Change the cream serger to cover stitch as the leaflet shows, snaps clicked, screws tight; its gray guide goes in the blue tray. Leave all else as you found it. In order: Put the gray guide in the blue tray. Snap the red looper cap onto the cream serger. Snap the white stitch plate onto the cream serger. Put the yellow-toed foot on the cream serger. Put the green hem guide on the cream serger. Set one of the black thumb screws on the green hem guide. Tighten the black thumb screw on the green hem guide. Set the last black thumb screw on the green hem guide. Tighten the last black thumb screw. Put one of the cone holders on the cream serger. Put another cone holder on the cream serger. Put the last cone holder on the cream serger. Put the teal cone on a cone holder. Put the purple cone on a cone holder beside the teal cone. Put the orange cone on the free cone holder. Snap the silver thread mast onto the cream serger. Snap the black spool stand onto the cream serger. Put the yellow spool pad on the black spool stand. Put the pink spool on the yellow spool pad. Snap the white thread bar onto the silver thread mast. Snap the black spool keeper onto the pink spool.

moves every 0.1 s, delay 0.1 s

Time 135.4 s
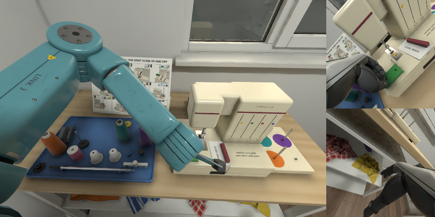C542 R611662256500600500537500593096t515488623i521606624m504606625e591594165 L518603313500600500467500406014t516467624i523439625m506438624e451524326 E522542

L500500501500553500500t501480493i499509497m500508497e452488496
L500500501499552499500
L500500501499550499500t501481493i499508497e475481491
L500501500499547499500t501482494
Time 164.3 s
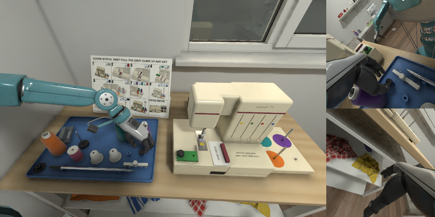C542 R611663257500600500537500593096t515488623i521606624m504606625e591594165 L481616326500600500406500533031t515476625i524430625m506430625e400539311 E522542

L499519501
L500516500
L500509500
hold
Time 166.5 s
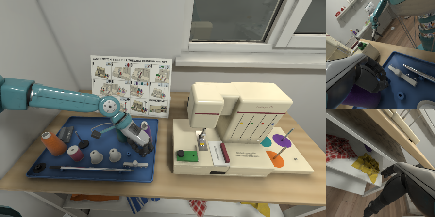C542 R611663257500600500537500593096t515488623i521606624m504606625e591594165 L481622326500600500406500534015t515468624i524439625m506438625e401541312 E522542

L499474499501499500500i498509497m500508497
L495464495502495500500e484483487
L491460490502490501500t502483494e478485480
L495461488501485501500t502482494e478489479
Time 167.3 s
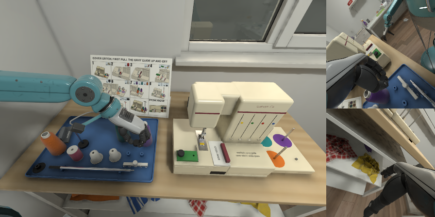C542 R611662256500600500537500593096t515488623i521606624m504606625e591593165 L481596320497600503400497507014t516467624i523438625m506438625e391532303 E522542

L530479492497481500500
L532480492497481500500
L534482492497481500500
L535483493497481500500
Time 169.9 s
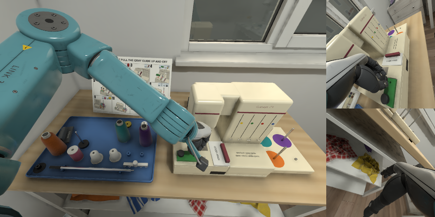C542 R611662257500600500537500593096t515488623i521606624m504606625e591594165 L529598313500600500426500432014t515467624i523438626m506438625e450520325 E522542

L500500499502500502500
L501500498504500505500
L501501497506500506500
L501501497506500505500
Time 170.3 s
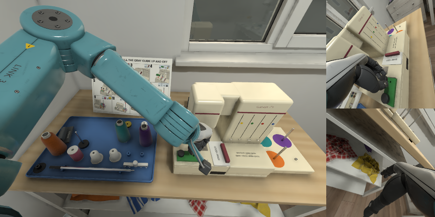C542 R611662257500600500537500593096t515488623i521606624m504606625e591594165 L529598313494600506426499432014t515467624i523438626m506438625e454519324 E522542

L501501497506500505500
L501502498506500505500
L501504498504500504500t500482494i499511496
L500506499502500503500
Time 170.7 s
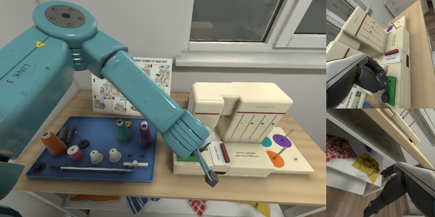C542 R611662257500600500537500593096t515488623i521606624m504606625e591594165 L529599312488598513426500432014t515467624i523438626m506438625e459518323 E522542

hold
hold
L499498500e500496499
L499494500e498493498
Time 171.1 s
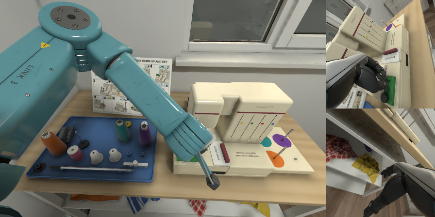C542 R611662257500600500537500593096t515488623i521606624m504606625e591594165 L529599312486598514426499432014t514468624i524439625m506438625e462518323 E522542

L500494500e499493498
Lt503481494e500498499
hold
hold
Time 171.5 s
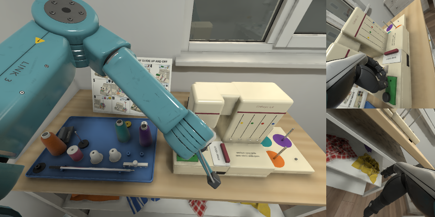C542 R611662256500600500537500593096t515488623i521606624m504606625e591593165 L529597312486598514426499432014t514468624i524439625m506438625e461515322 E522542

L501503500501500500500
L501507500
L501507500
hold
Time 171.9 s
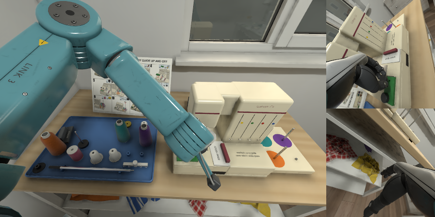C542 R611662256500600500537500593096t515488623i521606624m504606625e591593165 L530599312486598515426500432014t514468624i524439625m506438625e462517322 E522542

hold
hold
L499497501
L499493501
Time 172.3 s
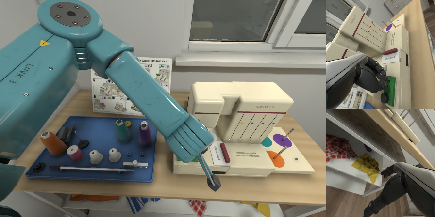C542 R611662256500600500537500593096t515488623i521606624m504606625e591593165 L529599312486598515426500432014t514468624i524439625m506438625e462516322 E522542

L500494500
hold
L500499500
hold
hold
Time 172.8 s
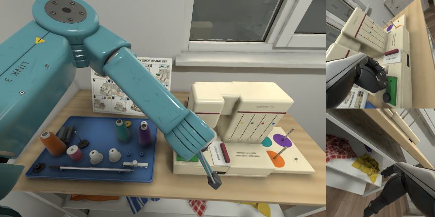C542 R611662256500600500537500593096t515488623i521606624m504606625e591593165 L529597312486598515426500432014t514468624i524439625m506438625e462516322 E522542

Lt504481494
L500503500
L500507499501500500500
L500508499
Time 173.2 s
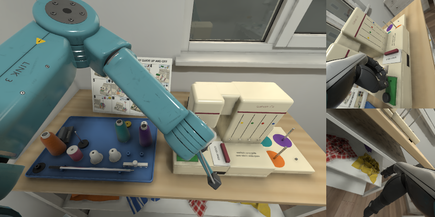C542 R611662256500600500537500593096t515488623i521606624m504606625e591593165 L529598312486598515426500432014t515468624i524439625m506438625e462516322 E522542

L500505499
hold
hold
L500497500
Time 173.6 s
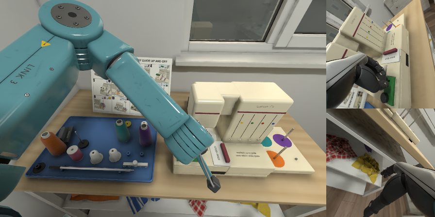C542 R611662256500600500537500593096t515488623i521606624m504606625e591593165 L530599312486598516426501432014t516468624i524439625m506439624e463517322 E522542

L500493500
L500494500
hold
hold
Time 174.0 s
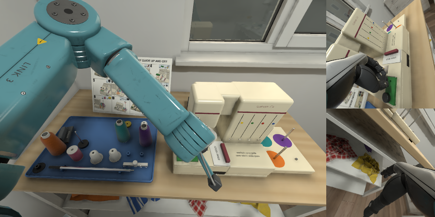C542 R611662256500600500537500593096t515488623i521606624m504606625e591593165 L529597312486598515426500432014t516468624i524439625m506439624e462516322 E522542

L500504502
L499507503
L499506502
Lt502480493m500507497
L500501500500500501500
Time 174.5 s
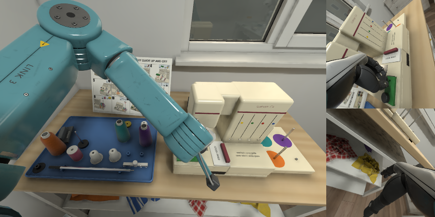C542 R611662256500600500537500593096t515488623i521606624m504606625e591593165 L529599312486598515426500432014t516468624i524439625m506439624e462517323 E522542

hold
hold
L500503499
L500505499e502500500
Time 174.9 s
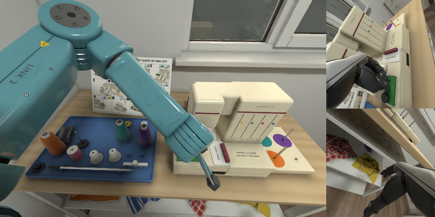C542 R611662256500600500537500593096t515488623i521606624m504606625e591593165 L529599312486598516426500432014t515468624i524439625m506438624e463517323 E522542

L499507499500500500500e504501499
L499508500
L499508500
hold
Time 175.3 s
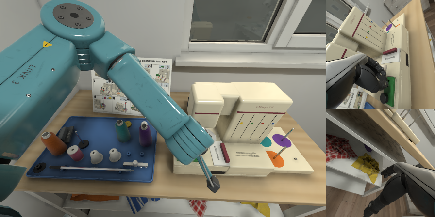C542 R611662257500600500537500593096t515488623i521606624m504606625e591594166 L530600312486598516426501433014t516468624i524439625m506439624e464518323 E522542

hold
hold
L499498501
L500492501499499499500
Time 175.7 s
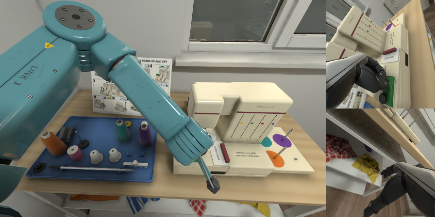C542 R611662257500600500537500593096t515488623i521606624m504606625e591594165 L530601312486598516426500432014t516468624i524439625m506439624e464517322 E522542

L500492500498496498500
L500496500498493497500
L500500501497492497500
L500500501497492497500t501484494i497511496
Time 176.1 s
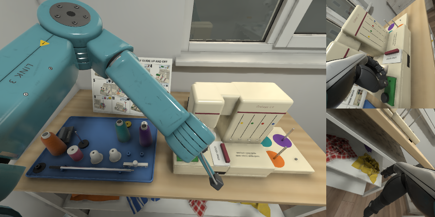C542 R611662257500600500537500593096t515488623i521606624m504606625e591594165 L530598312488598512431501428011t516465624i524440625m506439624e462518323 E522542

L499500501497492497500
L499500501498492496500
L500500501498492496500
L499500500497492496500
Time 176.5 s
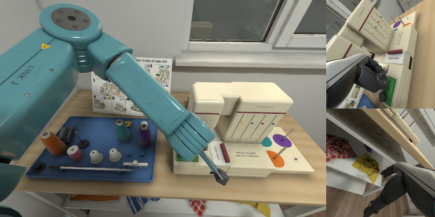C542 R611662257500600500537500593096t515488623i521606624m504606625e591594165 L530598312492599507440501420011t516465624i523439625m506439624e461519323 E522542

L499500500497492497500
L499500501498492497500
L500500501498492496500e500500500
L499501500498492496500
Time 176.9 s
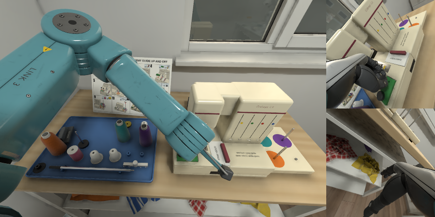C542 R611662257500600500537500593096t515488623i521606624m504606625e591594165 L529598312496600503450501413011t516465624i523439625m506439624e461521324 E522542

L499500500498492496500
L499500500499492496500
L499500501499492496500
L499501500498492496500
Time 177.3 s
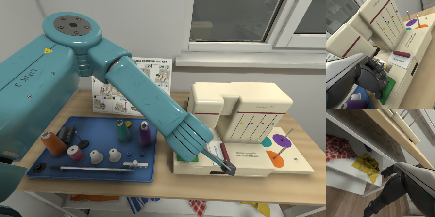C542 R611662257500600500537500593096t515488623i521606624m504606625e591594165 L529599312502600500460501408011t516465624i523439625m506439624e461522324 E522542

L499500500498492496500
L499500500499492496500
L499500500499492496500
L499501500499492496500
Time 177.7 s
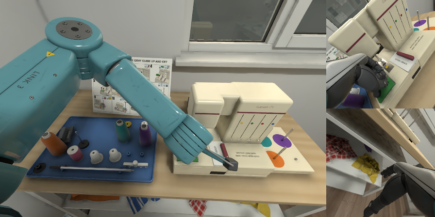C542 R611662257500600500537500593096t515488623i521606624m504606625e591594165 L529599312509600499472501404011t515465623i523439625m506439624e460524325 E522542

L499500500499493495500
L499500500500493495500
L499501500500492496500
L499501500499492496500t500485495m501507498
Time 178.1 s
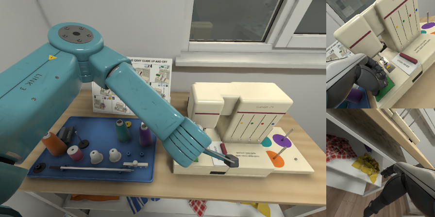C542 R611662257500600500537500593096t515488623i521606624m504606625e591594165 L529599313516599499483502401011t515465623i523439625m506439624e460527325 E522542

L499500500499492496500e502501500
L499500500500492496500
L499500499500492496500
L499500499500494496500
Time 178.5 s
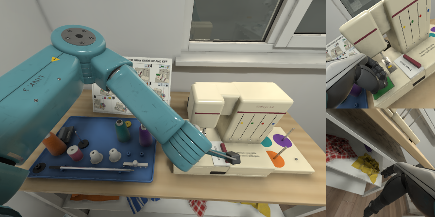C542 R611662256500600500537500593096t515488623i521606624m504606625e591594165 L529599312521598500494501400011t514465624i523440625m507439625e461527325 E522542

L500501500500496498500t503484494
hold
hold
hold
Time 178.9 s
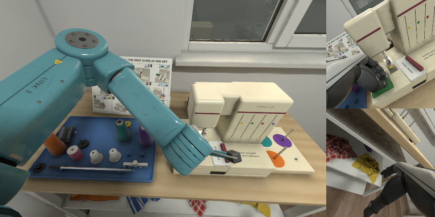C542 R611662256500600500537500593096t515488623i521606624m504606625e591594165 L529599312524597502501501400011t514465624i523440625m507439625e461528325 E522542

L500500500500500501500
L500500500500500502500
L501500500500500503500
L501500500500500503500
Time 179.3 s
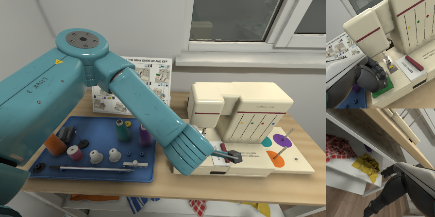C542 R611662256500600500537500593096t515488623i521606624m504606625e591594165 L529599312523597502501501400011t514465624i523440625m507439625e462528325 E522542

L501500500500500503500
L501500500500500503500
L501500501500500503500
L501500501500500503500
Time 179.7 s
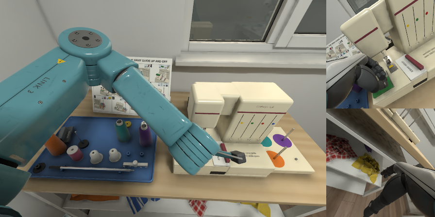C542 R611662256500600500537500593096t515488623i521606624m504606625e591594165 L529599312518598501501501400012t514467624i523440625m507438625e464527325 E522542

L501500500499500503500
L501500500499500503500t504482494i499509497
L501501500500500503500
hold
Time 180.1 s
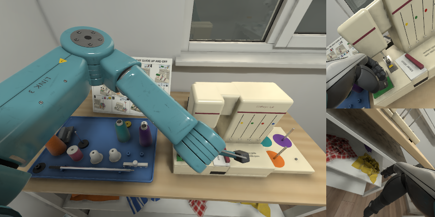C542 R611662256500600500537500593096t515488623i521606624m504606625e591594165 L529599313514599501501501400013t514467624i523440625m507438625e465527324 E522542

L500503500500500501500
L500505500500500501500
L500504500
hold
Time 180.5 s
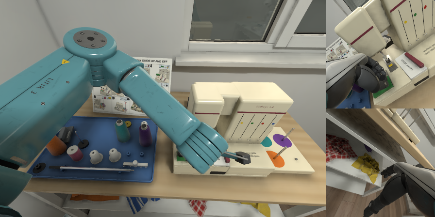C542 R611662256500600500537500593096t515488623i521606624m504606625e591594165 L529600313512599501501501400014t516468624i524439625m507438625e467528324 E522542

hold
L500502500
L500505500
L500506500
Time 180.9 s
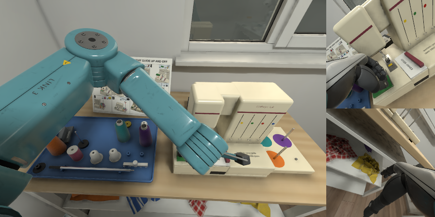C542 R611662256500600500537500593096t515488623i521606624m504606625e591594165 L529601313511599501501501400014t516468624i524439625m507438625e467529324 E522542

L500505500
L501503501
hold
hold
L501503500500505500500t504476491i497512496m499510495
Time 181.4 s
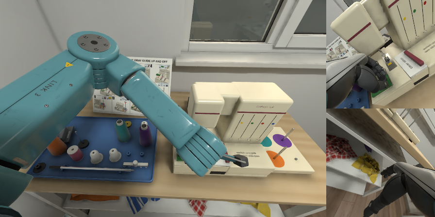C542 R611662257500600500537500593096t515488623i521606624m504606625e591594165 L529602313512599501501501400014t515468624i524440625m507438625e467529324 E522542

L501503500500509500500t504475490m499511495e494495501
L500502501500513501500i497513495
L500502501500516501500t503475490
L500502501500518501500
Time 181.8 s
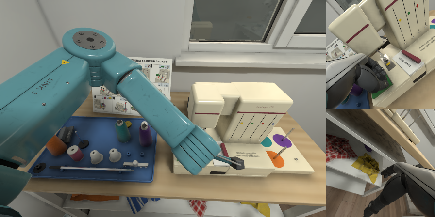C542 R611662257500600500537500593096t515488623i521606624m504606625e591594165 L529603313511599500486502401014t517468624i523439625m506439625e463527325 E522542

L500502501500519500500
L500502500500519500500
L500502501500519500500e482496502
L501502501500519500500
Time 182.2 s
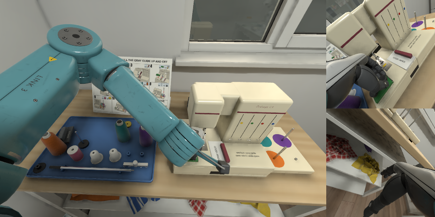C542 R611662257500600500537500593096t515488623i521606624m504606625e591594165 L529603313511599498463502407014t517468624i523439625m506439624e457527326 E522542

L501502501500518500500
L500502501500518500500
L500502500500519501500
L501502500500519501500t501475491e488496499
